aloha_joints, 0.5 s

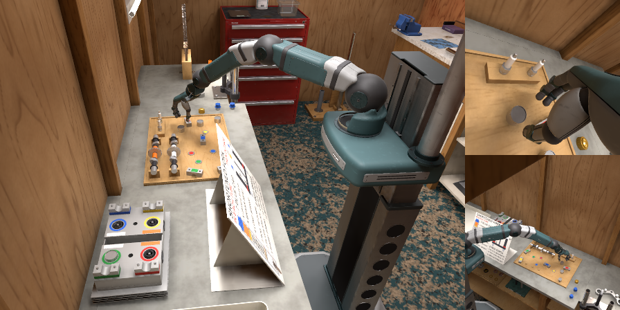R joints 43 75 52 16 0, 619 -508 80, 0 0 -100, 73 -69 0, 46, tips 15 17 124, 24 77 125, 6 78 125. Torso joints 759. Base. Camera 533 873 846, -8 -81 -58, -100 9 2
[0.757, 1.310, 0.911, 0.276, -0.003, 0.48, 0.015, 0.017, 0.124, 0.024, 0.077, 0.125, 0.006, 0.078, 0.125, 0.759, 0.000, 0.000, 0.000]

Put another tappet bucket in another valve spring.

[0.741, 1.398, 0.834, 0.266, -0.001, 0.48, 0.016, 0.016, 0.124, 0.024, 0.077, 0.125, 0.006, 0.078, 0.125, 0.759, 0.000, 0.000, 0.001]
